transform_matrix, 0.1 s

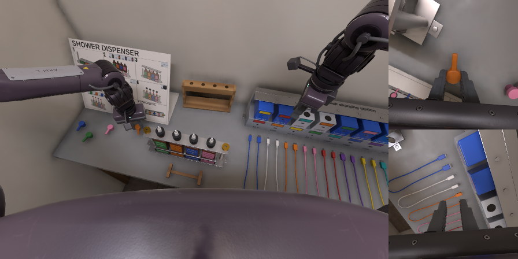R 430 -334 227, 0 0 -100, 84 -55 0, 22. L 490 238 43, 1 0 -100, -20 98 0, 22. Base. Camera 122 -2 677, 48 -1 -88, -1 -100 0
right matrix: 0.547 0.837 -0.003 0.430 0.837 -0.547 0.002 -0.334 0.000 -0.003 -1.000 0.227; gripper: 0.022
left matrix: -0.980 -0.198 0.008 0.490 -0.198 0.980 0.000 0.238 -0.008 -0.002 -1.000 0.043; gripper: 0.022
base: 0.000 0.000 0.000

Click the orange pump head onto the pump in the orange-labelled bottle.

right matrix: 0.547 0.837 -0.002 0.429 0.837 -0.547 0.001 -0.334 0.000 -0.002 -1.000 0.227
left matrix: -0.992 -0.122 0.009 0.483 -0.122 0.992 -0.001 0.226 -0.009 -0.002 -1.000 0.087; gripper: 0.000
